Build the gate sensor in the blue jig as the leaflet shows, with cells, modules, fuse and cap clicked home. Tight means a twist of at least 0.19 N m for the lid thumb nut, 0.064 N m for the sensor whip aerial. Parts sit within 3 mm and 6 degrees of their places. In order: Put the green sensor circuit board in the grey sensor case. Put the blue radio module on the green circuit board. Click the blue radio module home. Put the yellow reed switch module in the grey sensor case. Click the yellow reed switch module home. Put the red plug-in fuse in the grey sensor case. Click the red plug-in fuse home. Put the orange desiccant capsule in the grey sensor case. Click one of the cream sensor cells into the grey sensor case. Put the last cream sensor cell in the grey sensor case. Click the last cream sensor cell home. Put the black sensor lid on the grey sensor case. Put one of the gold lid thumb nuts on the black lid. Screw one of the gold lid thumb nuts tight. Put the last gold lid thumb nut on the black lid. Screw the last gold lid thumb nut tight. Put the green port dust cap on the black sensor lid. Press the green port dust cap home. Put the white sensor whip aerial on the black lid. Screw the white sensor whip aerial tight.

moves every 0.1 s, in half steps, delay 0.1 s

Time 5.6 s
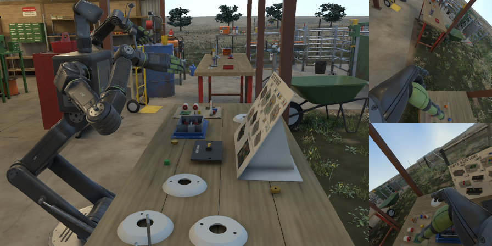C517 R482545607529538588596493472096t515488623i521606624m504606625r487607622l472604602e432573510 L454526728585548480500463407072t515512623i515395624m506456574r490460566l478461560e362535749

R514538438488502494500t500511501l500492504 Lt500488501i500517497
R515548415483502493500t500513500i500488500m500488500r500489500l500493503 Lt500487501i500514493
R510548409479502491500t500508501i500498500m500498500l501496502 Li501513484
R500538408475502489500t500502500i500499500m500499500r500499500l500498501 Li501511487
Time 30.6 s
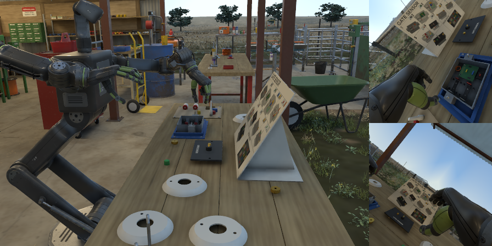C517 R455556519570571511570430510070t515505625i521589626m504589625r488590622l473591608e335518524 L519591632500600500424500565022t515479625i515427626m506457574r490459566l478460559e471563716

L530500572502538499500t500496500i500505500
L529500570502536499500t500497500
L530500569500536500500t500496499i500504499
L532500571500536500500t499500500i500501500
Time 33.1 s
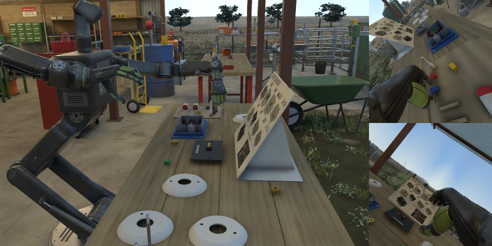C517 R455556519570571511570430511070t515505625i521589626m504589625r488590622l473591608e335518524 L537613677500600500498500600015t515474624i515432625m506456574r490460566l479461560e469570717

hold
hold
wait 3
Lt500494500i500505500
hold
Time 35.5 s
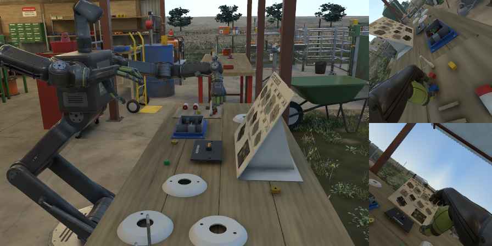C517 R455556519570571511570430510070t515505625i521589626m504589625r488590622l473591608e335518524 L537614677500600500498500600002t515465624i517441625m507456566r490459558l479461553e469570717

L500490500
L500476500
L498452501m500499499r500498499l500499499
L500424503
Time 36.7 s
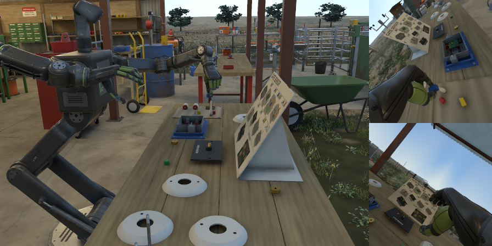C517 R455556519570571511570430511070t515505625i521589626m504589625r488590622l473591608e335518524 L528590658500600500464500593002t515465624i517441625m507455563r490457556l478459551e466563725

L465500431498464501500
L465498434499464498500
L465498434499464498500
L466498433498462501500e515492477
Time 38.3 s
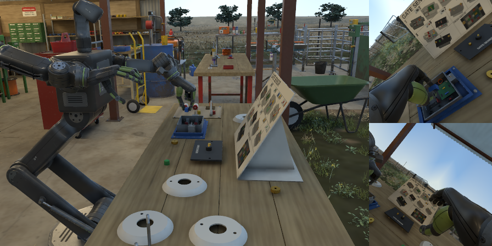C517 R455556519570571511570430510070t515505625i521589626m504589625r488590622l473591608e335518524 L501595601502600500401502515002t515465624i517441625m507455563r490457556l478459551e479561681

L498550497498490501500e496526488
L501550502498492501500
L501540502500494500500
L498518501
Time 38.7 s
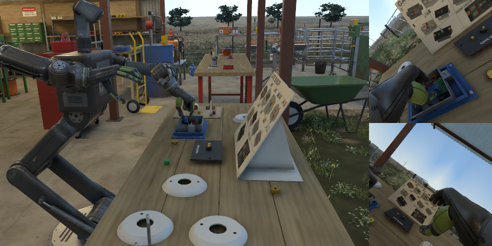C517 R455556519570571511570430511070t515505625i521589626m504589625r488590622l473591608e335518524 L501605601501600500400501509002t515465624i517441625m507455563r490457556l478459551e479566679

L498502501
Lt503489497l500499500
hold
hold
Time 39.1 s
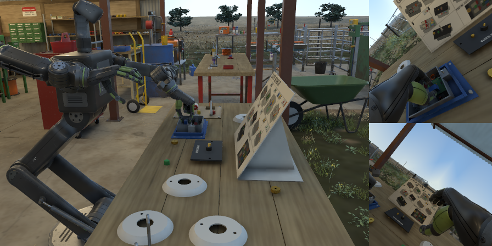C517 R455556519570571511570430510070t515505625i521589626m504589625r488590622l473591608e335518524 L501606601501600500400501508002t516465624i517441625m507455563r490457556l478458551e478567679

hold
hold
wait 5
L501506502500498500500t500488496
L498512501
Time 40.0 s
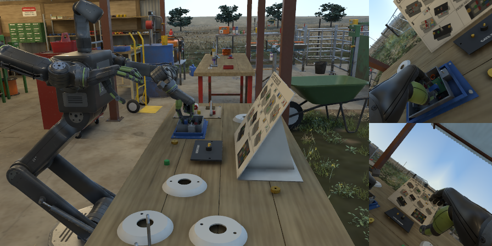C517 R455556519570571511570430510070t515505625i521589626m504589625r488590622l473591608e335518524 L501606601501600500400501508002t517465624i517441625m507455563r490457556l478458551e478567679

L498514501500498500500
L498510501
L501506502
hold
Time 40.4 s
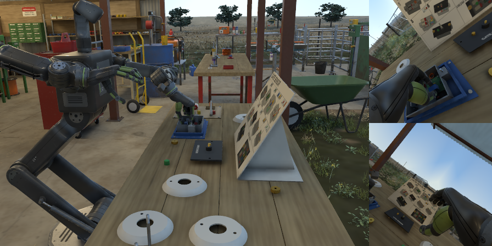C517 R455556519570571511570430510070t515505625i521589626m504589625r488590622l473591608e335518524 L500609601501600500400501507002t516465624i517441625m507455563r490457556l478458551e478568679

hold
hold
hold
hold
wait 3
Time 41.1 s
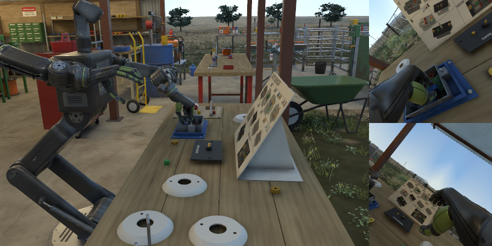C517 R455556519570571511570429510070t515505625i521589626m504589625r488590622l473591608e335518524 L500609601502600500400502507002t516465624i517441625m507455563r490457556l478458551e478569679

L500498503
hold
hold
hold
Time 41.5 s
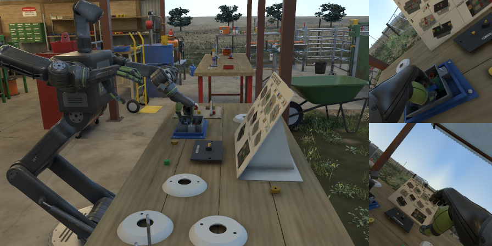C517 R455556519570571511570430510070t515505625i521589626m504589625r488590622l473591608e335518524 L500609601501600500400501507002t516465624i517441625m507455563r490457556l478458551e478569679

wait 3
Lt501494498i500506498
Lt500499500i500501500
Lt500502500i500498500
Lt500504500i500496500
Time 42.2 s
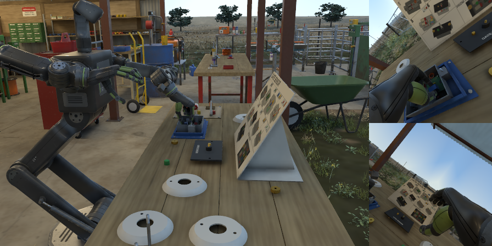C517 R455556519570571511570430510070t515505625i521589626m504589625r488590622l473591608e335518524 L500609601502600500400502507004t516466624i516440626m507455563r490457556l478458551e478569679

L500500500
hold
Lm500502503r500502504l501502502
Li499499500m500503505r500501503l500501502
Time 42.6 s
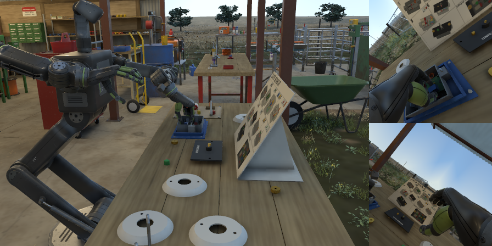C517 R455556519570571511570430510070t515505625i521589626m504589625r488590622l473591608e335518524 L500609601501600500400501507009t516470624i516437625m507455563r490457556l478458551e478569679

Lt499501500m500500506r500502507l501502505
Lm500500504r500500504l500501503
Lr500501503
Lm500500502r500500502l501501503
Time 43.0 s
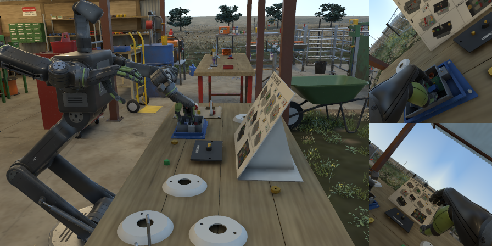C517 R455556519570571511570430510070t515505625i521589626m504589625r488590622l473591608e335518524 L500609601501600500400501507009t515470624i515436625m507456569r490459562l478460555e478569679

Lm499500502r500500502
L501492502r500500502
L500482503m500500502r500500502l500500502
L500476503m500500502
L500474503m500500502
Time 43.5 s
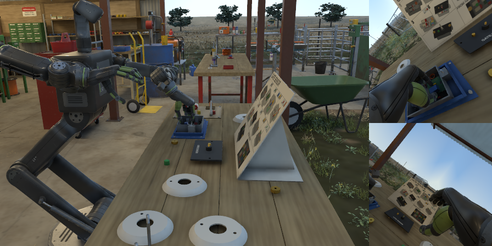C517 R455556519570571511570430510070t515505625i521589626m504589625r488590622l473591608e335518524 L500607601502600500400502507009t515470624i515436625m506457571r490459565l479462559e478568678

L500478503m500500502
Lm500500502
Lr500501500
hold
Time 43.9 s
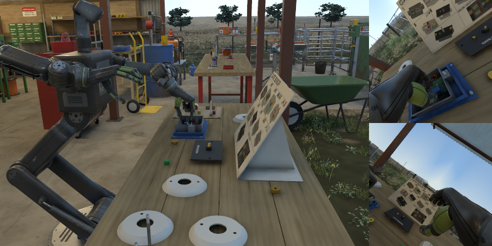C517 R455556519570571511570430510070t515505625i521589626m504589625r488590622l473591608e335518524 L500604601501600500400501507009t515470624i515436625m506457574r490460566l479461560e478566678

hold
L501498502
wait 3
Lt500496500i500505500
L500500500
L502500499500500503500t500496500i500505500
L503500500t500496500i501506500
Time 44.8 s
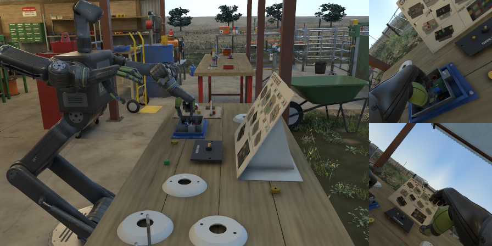C517 R455556519570571511570430510070t515505625i521589626m504589625r488590622l473591608e335518524 L500604601501600500400502507005t515468624i515439626m506457574r490460566l479461560e478566678

L503498500500500503500t500496500i501505500
L501498502501500504500t500496500i501506500
L501498502t500496500i501506499
L503500500500500503500t500496500
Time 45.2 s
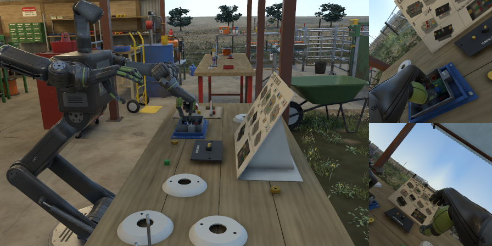C517 R455556519570571511570430510070t515505625i521589626m504589625r488590622l473591608e335518524 L501604600499600500400499507000t515463624i516445626m506457574r490460566l479461560e478566678

Lt500496500
L501500502500500503500t500495500i500501500
L501502502t500497499i500503499
L501506502t501495498i501506498m500500498r500499498l500499498
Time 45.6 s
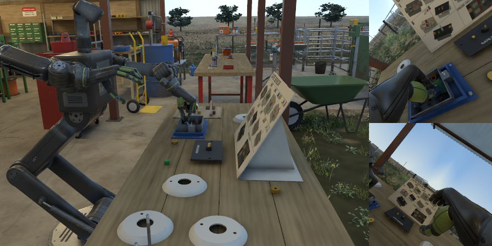C517 R455556519570571511570430510070t515505625i521589626m504589625r488590622l473591608e335518524 L501604600497600500400497507000t515460625i517447626m506457574r490460566l479461560e478566678

L498510501i501506498m500500497r500500497l501500497
L498512501m500500497r500500497l501500497
L500514503m500500497r500500497l501499498
L498514504t501493498i501507498r500499498
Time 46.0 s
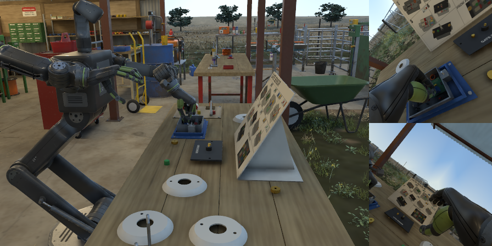C517 R455556519570571511570430510070t515505625i521589626m504589625r488590622l473591608e335518524 L501606600497600500400497507000t515460624i517449625m506457571r490460563l479461557e478568678

L498518504t501489496i502511496m500500497r500499498l500499498
L498524504t501487496i502514495m500500497r500500497l500500498e499506498
L498528504m500500497r500500497l500500498e498508501
L496532505m500500497l500499498e498508501
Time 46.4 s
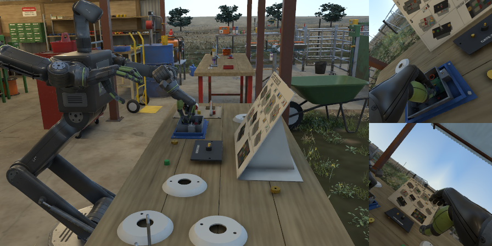C517 R455556519570571511570429510070t515505625i521589626m504589625r488590622l473591608e335518524 L501607600498600499400498507000t515460624i517450625m506457568r490459560l479460555e478568678

L496530505m500500497r500499498l500499498e497512500
Lt502485495r500499498l500499498
Lm500499498
Lr499499498l500499499
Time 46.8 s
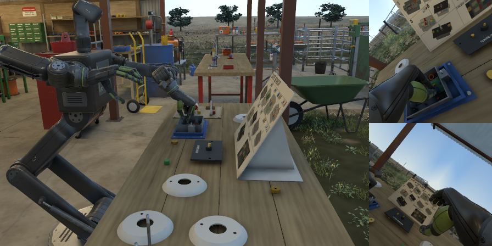C517 R455556519570571511570429510070t515505625i521589626m504589625r488590622l473591608e335518524 L501607600498600499400498507000t515461625i517452625m506457564r490458557l478459552e478568678

Lm500499499
Lm500499499r499499499
L497530507
L497532507
L496536505
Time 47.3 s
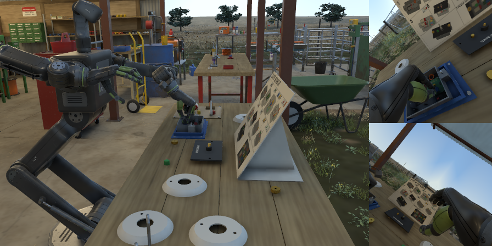C517 R454556519570571511570429510070t515505625i521589626m504589625r488590622l473591608e335518524 L501607600498600499400498507000t515461625i517452625m506455563r490458556l478458551e478568678

L495540506
L495536506
L496538505
hold
hold
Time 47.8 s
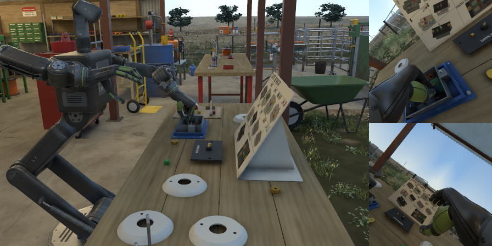C517 R454555519570571511570429511070t515505625i521589626m504589625r488590622l473591608e335518524 L501608600498600498400498507000t515459624i517450625m506455563r490458556l478458551e478568678

L497494507t502490496i502510496m500500501
L498454511505502504500t501501499i500497500m500501505r500501502l500501501
L504432529500514500500t500514500i498483501m500501508r500502505l501501504
L510438552498528497500t500517500i497474502m500499507r500502509l501502505e505466568
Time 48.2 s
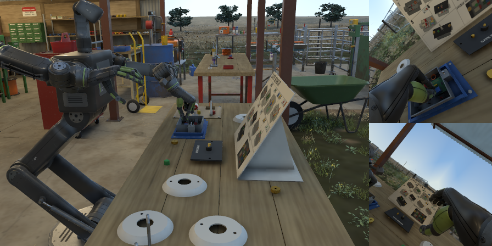C517 R455556519570571511570430510070t515505625i521589626m504589625r488590622l473591608e335518524 L500602601497600500400496508000t515462624i517451625m506456566r490458557l478459552e478566678

L514464567498534497500i498481499m500500506l500501504
L516486570498536497500m500501504
L518498569498538497500i500498499r500500502l500500502
L516500567498538497500
